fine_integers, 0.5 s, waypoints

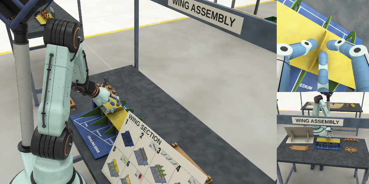R 332 256 127, 65 3 -76, 3 -100 -1, 18, tips 0 -20 147, 13 9 146, -13 8 146. Base. Camera -125 -774 939, 42 73 -54, 87 -50 1
33246,25617,12659,-29296,-472,-10859,1819,0,-1992,14656,1324,862,14613,-1322,822,14593,0,0,0

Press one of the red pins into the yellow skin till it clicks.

29152,33236,14377,-26701,-3295,-7716,3009,0,-2355,14642,1988,1225,14634,-1965,1141,14607,1,2,-1
